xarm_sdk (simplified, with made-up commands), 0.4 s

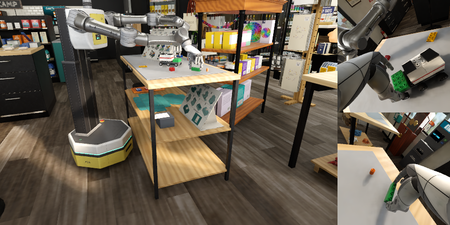R 889 -191 893, 0 0 -100, 87 -49 0, 38, tips 12 13 134, 17 87 135, 7 48 68, -11 46 60. L 722 64 938, -2 1 -100, 17 98 1, 49, tips 11 -6 134, 16 -96 136, 7 -47 80, -11 -43 71. Base. Camera 1002 -1631 1167, -19 90 -38, 98 20 -2
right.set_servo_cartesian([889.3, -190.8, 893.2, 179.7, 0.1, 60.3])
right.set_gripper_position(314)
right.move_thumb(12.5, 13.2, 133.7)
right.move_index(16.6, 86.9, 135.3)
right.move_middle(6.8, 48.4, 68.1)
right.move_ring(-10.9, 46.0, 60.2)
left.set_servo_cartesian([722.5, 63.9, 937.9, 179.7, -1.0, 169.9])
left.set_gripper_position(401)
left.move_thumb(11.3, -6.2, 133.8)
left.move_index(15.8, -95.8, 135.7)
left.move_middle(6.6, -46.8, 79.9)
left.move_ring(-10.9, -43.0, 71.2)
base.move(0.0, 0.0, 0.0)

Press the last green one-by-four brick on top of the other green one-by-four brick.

right.set_servo_cartesian([850.8, -140.6, 909.1, 179.7, -0.2, 84.6])
right.set_gripper_position(190)
right.move_thumb(13.5, 37.2, 129.7)
right.move_index(18.5, 63.5, 131.4)
right.move_middle(6.8, 48.5, 68.0)
right.move_ring(-10.9, 45.5, 60.8)
left.set_servo_cartesian([694.4, 119.0, 1004.9, 179.6, -0.9, 179.3])
left.set_gripper_position(402)
left.move_thumb(11.7, -5.7, 133.7)
left.move_index(15.8, -95.7, 135.8)
left.move_middle(6.6, -46.8, 80.0)
left.move_ring(-10.9, -43.0, 71.3)
base.move(0.0, -0.1, 0.0)
